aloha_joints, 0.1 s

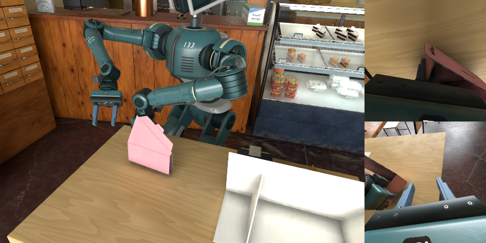R joints 104 26 -115 107 -131 32 64, 525 32 125, 54 56 -64, 72 -70 0, 56. L joints 100 38 -115 107 -88 69 -111, 431 150 26, 0 -2 -100, -4 100 -2, 1. Torso joints 328. Base. Camera 883 777 602, -62 -60 -51, -71 70 4
[1.737, 0.666, -2.003, 1.873, -1.536, 1.202, -1.929, 0.01, 1.816, 0.462, -2.011, 1.869, -2.290, 0.551, 1.124, 0.51, 0.328, 0.000, 0.000, 0.000]

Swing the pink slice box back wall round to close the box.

[1.733, 0.660, -1.994, 1.969, -1.558, 1.210, -2.209, 0.04, 1.817, 0.462, -2.011, 1.869, -2.289, 0.552, 1.124, 0.51, 0.328, 0.000, 0.000, 0.000]
